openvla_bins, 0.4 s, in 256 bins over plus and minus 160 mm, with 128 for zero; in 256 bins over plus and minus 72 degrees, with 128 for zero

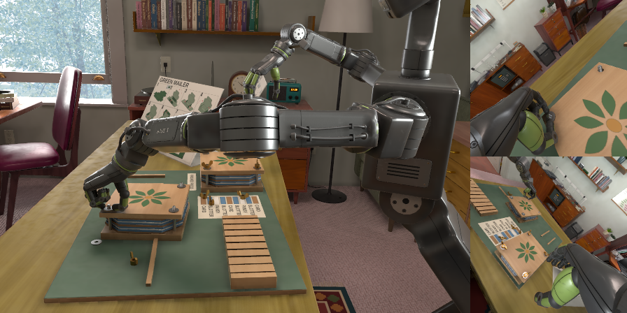R 93 -194 1387, -2 95 31, -92 11 -38, 65, tips 15 7 124, 21 87 125, 4 87 125, -13 87 121, -27 90 109. L -292 127 989, -4 93 35, 98 10 -18, 8, tips 18 -30 107, 18 -62 108, 7 -45 63, -10 -43 56, -22 -41 51. Base. Camera 508, 2 -95 -31

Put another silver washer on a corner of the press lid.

128 128 128 128 128 128 174 128 128 128 128 128 128 128 128 128 128 128 128 128 128 128 128 128 128 128 128 128 44 128 134 130 127 120 130 128 128 130 128 129 130 128 128 129 128 128 128
